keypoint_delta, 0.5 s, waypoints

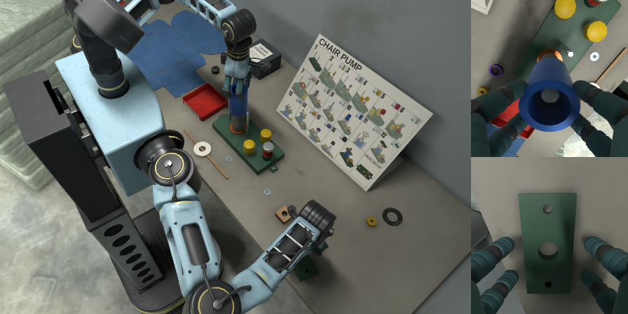R 179 962 328, 0 100 0, 91 0 42, 64, tips 19 -40 131, 19 40 131, -19 40 131, -19 -40 131. L 10 786 764, 0 100 0, -33 0 -95, 40, tips 18 29 130, 19 -28 131, -19 -28 131, -19 27 130. Base. Camera 999, 0 83 55, 100 0 0

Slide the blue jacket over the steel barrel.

R500500500497500498505500502t500500500i500500500m500500500r500500500 L501494500504500514494500486t499486497i502522493m502522492r502478493 B500500500
